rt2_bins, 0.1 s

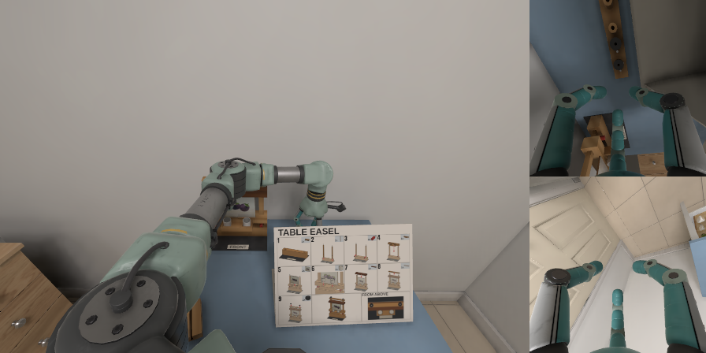R 475 -409 397, 43 -23 -87, 31 95 -10, 51, tips 0 -33 146, 29 16 147, -29 17 146. L 563 346 152, 0 2 -100, -40 -91 -2, 38, tips 0 27 147, 23 -13 146, -23 -13 146. Base. Head 48 31. Camera 86 67 694, 57 64 -51, 74 -67 0

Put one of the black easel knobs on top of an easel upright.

0 128 128 128 128 128 128 165 128 128 128 128 128 128 128 128 128 128 126 113 127 128 135 186 128 128 128 128 128 128 128 128 128 128 128 128 128 128
